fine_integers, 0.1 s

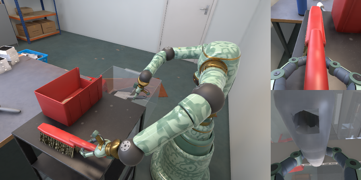R 405 135 122, 27 0 -96, 0 100 0, 15, tips 0 -14 94, 0 12 95. L 364 615 277, 89 0 -45, 0 -100 0, 15, tips 0 13 94, 0 -13 94. Camera 126 835 720, 31 -75 -58, -90 -42 8
40535,13450,12224,7,28669,12,1499,0,-1431,9392,0,1158,9469,36444,61517,27699,-26772,2,-16392,1507,0,1313,9416,0,-1284,9409

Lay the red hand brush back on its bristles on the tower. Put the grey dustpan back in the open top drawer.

39297,13488,8798,7,30198,-13,33,0,1774,6989,0,-2737,4311,36412,61535,27789,-26770,7,-16410,28,0,-1859,6833,0,2943,4490
